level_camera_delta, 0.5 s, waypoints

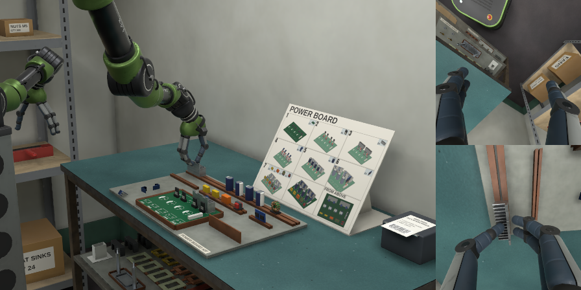R -81 584 1833, 0 100 0, -82 0 -58, 13, tips 0 -15 145, 12 14 147, -12 15 147. L -603 480 1854, 0 100 0, -94 0 35, 126, tips 0 75 145, 12 -74 147, -12 -74 147. Base. Camera 654, 0 28 96, 100 0 0

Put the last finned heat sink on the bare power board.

R500503500500500500490t500505500i500494500m500494500 L500500500 B500500501
